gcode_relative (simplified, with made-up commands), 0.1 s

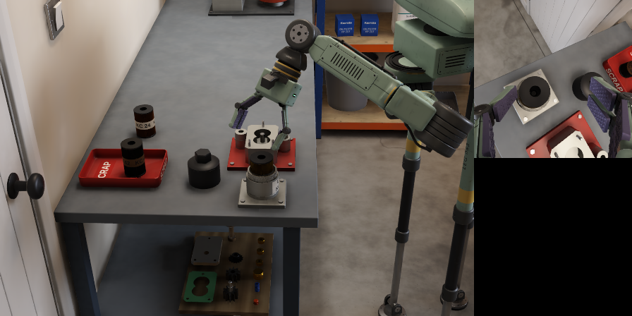R 687 118 154, 54 17 -83, 59 -78 23, 99. Base. Camera 1103 1391 916, -24 -82 -52, -95 30 -4

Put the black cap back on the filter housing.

G91 G1 X8.6 Y-7.2 Z-0.2 A-5.0 B1.5 C7.3 S98.6
